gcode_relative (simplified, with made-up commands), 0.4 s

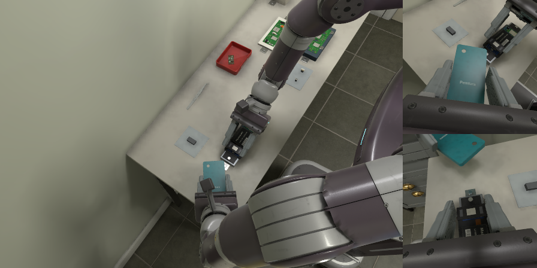R 406 156 53, 5 77 -64, 100 -6 0, 49. L 396 285 98, 43 -63 -64, -83 -56 -1, 57. Base. Camera 282 444 836, 27 -32 -91, -85 -53 -6

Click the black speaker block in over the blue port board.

T1 G91 G1 X0.2 Y0.2 Z-5.8 A0.2 B-0.1 C0.0 S39.1
T2 G91 G1 X0.0 Y0.0 Z0.0 A0.0 B0.0 C0.0 S47.1
